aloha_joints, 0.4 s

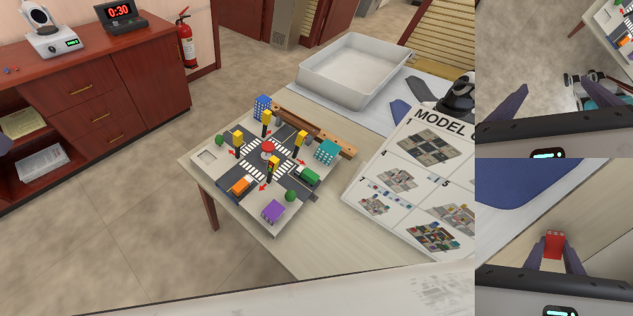R joints 79 58 -103 37 -76 72 -104, 484 -622 823, 0 0 -100, -99 14 0, 39. L joints -7 123 31 113 129 -95 36, 341 334 1163, 0 0 -100, 0 -100 0, 128. Torso joints 384. Base. Camera 144 -9 1345, 60 -8 -80, -13 -99 0
[-0.127, 2.149, 0.541, 1.964, 2.246, -1.658, 0.624, 1.00, 1.375, 1.016, -1.792, 0.653, -1.320, 1.253, -1.819, 0.31, 0.384, 0.000, 0.000, 0.000]

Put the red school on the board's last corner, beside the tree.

[-0.126, 2.149, 0.540, 1.964, 2.246, -1.658, 0.624, 1.00, 1.454, 1.057, -1.797, 0.720, -1.359, 1.309, -1.784, 0.28, 0.385, 0.000, 0.000, 0.000]
